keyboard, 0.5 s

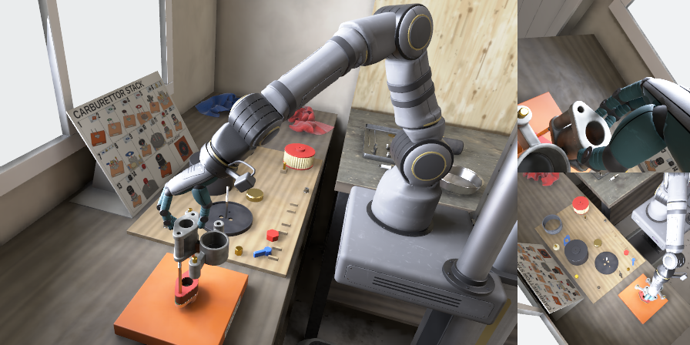R -88 399 513, 2 100 0, -100 2 -1, 35, tips 13 15 105, 20 63 105, 5 61 105. Base. Camera 1430, 4 49 87, 100 -9 0

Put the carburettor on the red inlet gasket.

> f8 w1 x15
